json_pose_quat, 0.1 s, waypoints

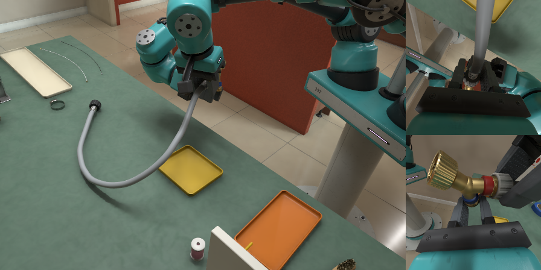R 686 -27 171, -45 89 -6, 83 44 33, 25. L 724 -2 216, -30 -9 -95, 61 -79 -11, 33. Camera 1038 581 617, -37 -67 -64, -90 43 6
{"right": {"position": [0.686, -0.027, 0.171], "rotation": [0.514, -0.273, -0.677, -0.452], "gripper": 0.025}, "left": {"position": [0.724, -0.002, 0.216], "rotation": [0.005, -0.932, -0.326, 0.158], "gripper": 0.033}}

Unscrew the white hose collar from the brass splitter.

{"right": {"position": [0.685, -0.026, 0.171], "rotation": [0.511, -0.272, -0.680, -0.451], "gripper": 0.000}, "left": {"rotation": [-0.012, -0.934, -0.324, 0.151], "gripper": 0.045}}
